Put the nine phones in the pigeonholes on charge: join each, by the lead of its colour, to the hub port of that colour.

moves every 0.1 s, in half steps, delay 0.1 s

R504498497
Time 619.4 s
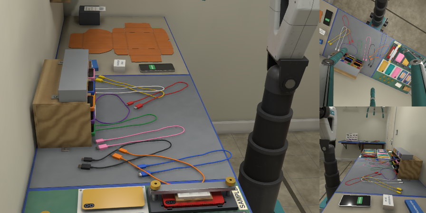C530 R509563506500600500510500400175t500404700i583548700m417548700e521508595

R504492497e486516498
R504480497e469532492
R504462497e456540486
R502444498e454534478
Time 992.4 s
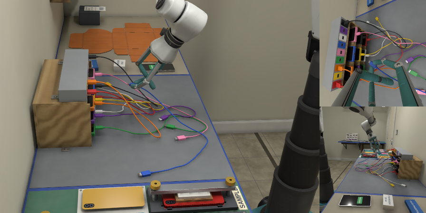C530 R487647539447582521576557470036t500553654i510501698m490502698e519560606

R442518545500464500500
R438518529500454500500
R436518516498450500500e523482571
R434516506498448498500
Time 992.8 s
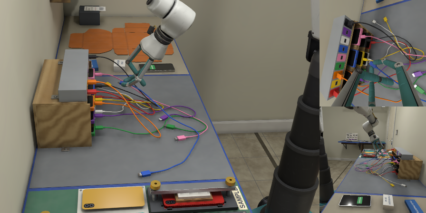C530 R476650545444582510581557486036t500553654i510501698m490502698e523558621

R439512499496454499500
R447510494495462497500
R456506490495470497500
R464504489495478497500
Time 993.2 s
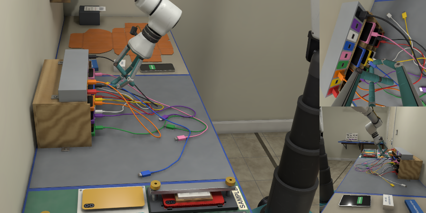C530 R467653544445583496583555503036t500553654i510501698m490502698e525557627

R475502492498484498500
R485500494498488500500
R491498495
R497498496498496500500
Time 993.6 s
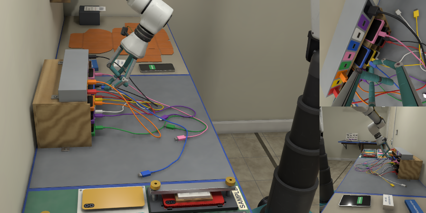C530 R464653543446584491583555508036t500553654i510501698m490502698e525557628

hold
hold
hold
R499496496503502493500
R495496495504504489500
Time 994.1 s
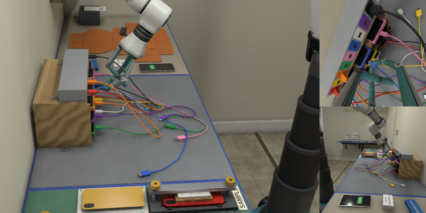C530 R463653543446584490583555508036t500553654i510501698m490502698e525557628

R491494493504504489500
R491496493
R493496497
R495496497
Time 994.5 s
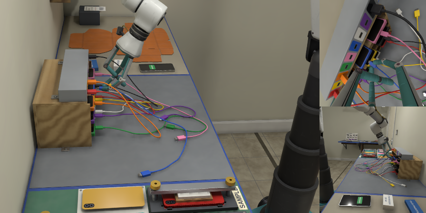C530 R462653542450586493586551508036t500553654i510501698m490502698e524557626

R496496499
R495496497
R495496497
R495496497
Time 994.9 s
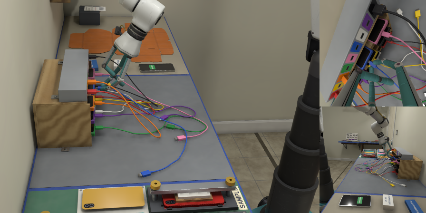C530 R461653542450586493586550508036t500553654i510501698m490502698e524557625

R496496499
R494496499
R492496499
R492496497
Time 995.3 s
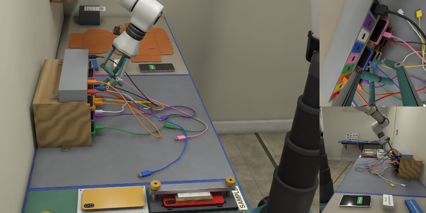C530 R460653542450587493586550508036t500553654i511502698m490503698e524557625

hold
R494496499
hold
hold
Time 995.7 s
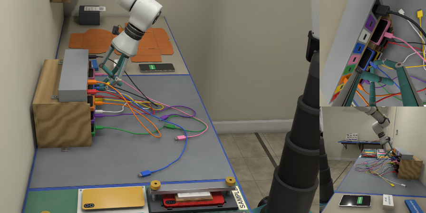C530 R459653542451587493586550508037t500553654i511504698m490505698e524557624

hold
R498496500
R496494499
R494494499
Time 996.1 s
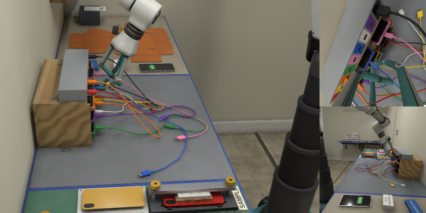C530 R459653542451587493586550508037t500553654i511504698m490505698e524557624

R492494499
R490494499
R488494500
R488496498
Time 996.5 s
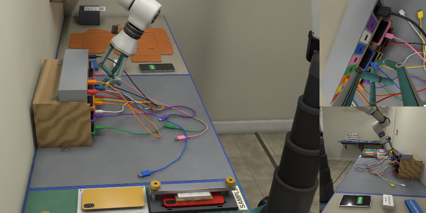C530 R458652542451587493586550508038t500553654i511505698m490506698e524557624

R488496498
R486498498
R486498498
hold
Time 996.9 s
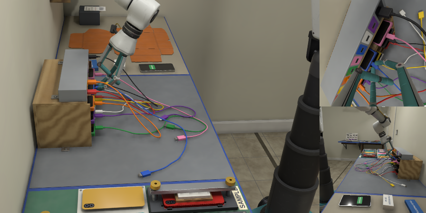C530 R458652541451587493586550508039t500553654i511507698m490507698e523557624

hold
hold
hold
hold
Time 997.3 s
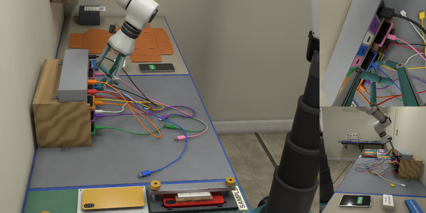C530 R457652541451587493586550508039t500553654i511507698m491508698e523557624

Ri507504500m493504500
Ri510506500m490506500
Ri513507499m488507499
Ri503501500m496502500
Ri496497501m503497501
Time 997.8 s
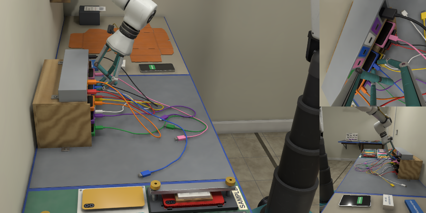C530 R455652541450587493586550508056t500553654i522514698m480514698e523557623

Ri493496501m505495501
hold
Ri498498501m501498501
hold
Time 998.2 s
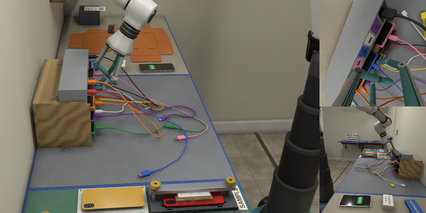C530 R456652541450586493586550508046t500553654i516509699m484509699e523557623

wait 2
R508494501
R514492502
R525484502
R541476506
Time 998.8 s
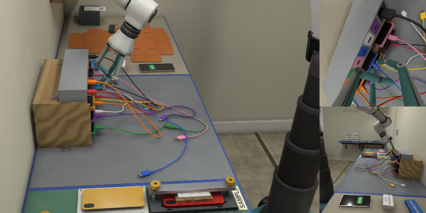C530 R457651542450586493586550508046t500553654i515509700m484509700e524556624

R568462512e513478536
R598452520500502500500
R622450533500506500500
R632456545500510502500
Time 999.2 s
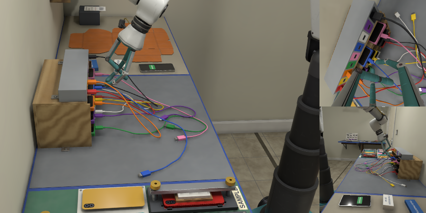C530 R466647543450586493586550508046t500553654i515509700m484509700e525554628

R631466564502514502500
R619476584503518504500
R594486605503522504500
R569496625503524504500
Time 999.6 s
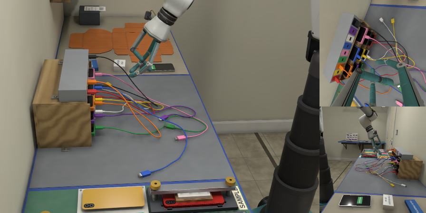C530 R486641555448585498585552501046t500553654i515509700m484509700e532552641

R545504639503524504500
R529508645503524506500
R522508648503524506500
R515510645503524506500
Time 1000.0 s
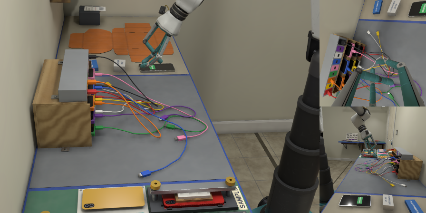C530 R492642574446584504584554492046t500553654i515509700m484509700e541551652

R498520636503524504500
R475530617503522504500
R448542586503518504500
R427550553
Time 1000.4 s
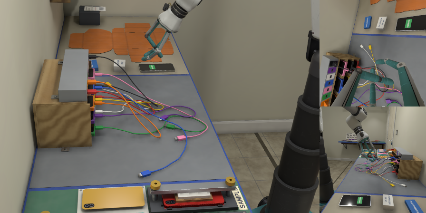C530 R491646595446583512581556482046t500553654i515509700m484509700e553550664

R413554529500508502500
R407556514e459510466
R406556508500504502500
R406556506500504502500
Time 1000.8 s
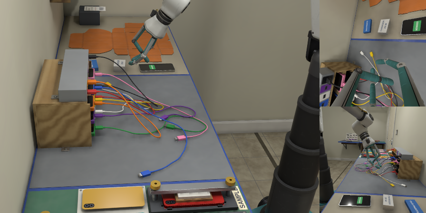C530 R478654600446583514580556479046t500553654i515509700m484509700e551551662

R406556504500504502500
R406554504500504502500
R411550503
R422544503500502502500
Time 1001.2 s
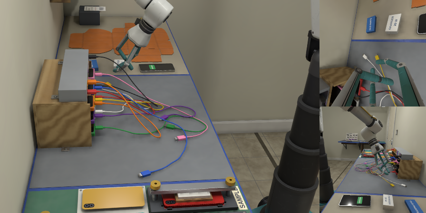C530 R463663601446582516579557477046t500553654i515509700m484509700e544553655

R436536501500502502500
R450528501
R464520501
R476514500
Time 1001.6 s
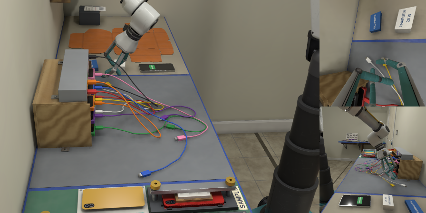C530 R452670602445582517579557476046t500553654i515509700m484509700e537557647

R486508500
R492504499
hold
hold
